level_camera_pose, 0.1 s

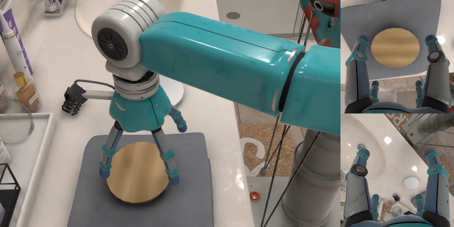R 41 318 908, 0 100 0, 0 0 -100, 126, tips 0 -73 123, 72 0 123, 0 72 123, -72 0 123. L -57 462 395, 0 100 0, -60 -1 80, 126, tips 0 73 123, 72 0 123, 0 -73 123, -72 0 123. Camera 595, -3 70 71, 100 4 0
R510579477500600500500500400126t500500500i500500500m500500500r500500500 L486616349500600500440499580126t500500500i500500500m500500500r500500500

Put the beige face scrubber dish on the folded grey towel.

L493607351500600500440500580126r501500500
